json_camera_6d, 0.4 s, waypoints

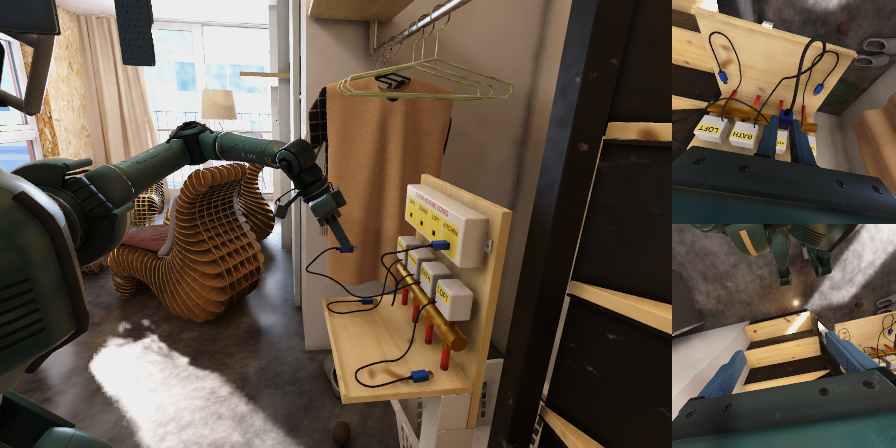R -135 -109 204, -3 95 30, -13 -30 95, 110. L 18 40 788, 47 82 32, -13 -29 95, 17. Base. Camera 1178, 3 -96 -29
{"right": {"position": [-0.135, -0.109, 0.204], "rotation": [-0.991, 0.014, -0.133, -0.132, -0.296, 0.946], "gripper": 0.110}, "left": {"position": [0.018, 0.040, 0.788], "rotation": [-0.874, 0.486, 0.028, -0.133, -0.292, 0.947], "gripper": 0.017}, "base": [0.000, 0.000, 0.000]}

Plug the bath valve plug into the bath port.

{"right": {"position": [-0.135, -0.109, 0.204], "rotation": [-0.991, 0.015, -0.133, -0.132, -0.296, 0.946], "gripper": 0.110}, "left": {"position": [0.054, -0.027, 0.831], "rotation": [-0.874, 0.486, 0.027, -0.135, -0.295, 0.946], "gripper": 0.000}, "base": [0.000, 0.000, 0.000]}
